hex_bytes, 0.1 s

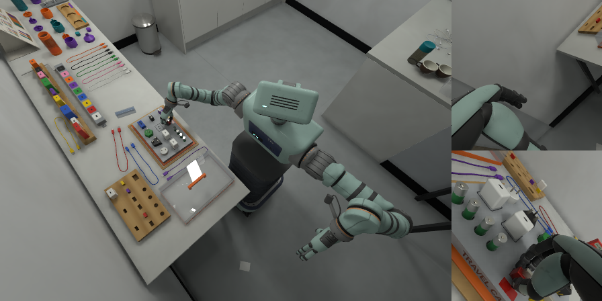R -261 979 645, -2 100 3, -67 1 -74, 9, tips 13 26 104, 21 49 104, 6 48 105. L 312 713 26, 0 100 0, 72 0 69, 81, tips 13 10 103, 18 -89 104, 3 -90 105. Base. Camera 1019, 5 90 44, 100 -6 0

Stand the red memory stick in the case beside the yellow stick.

805809776800800800BC38007D080980684A809800857803800800800800800800000800800800800800800800800800800800800
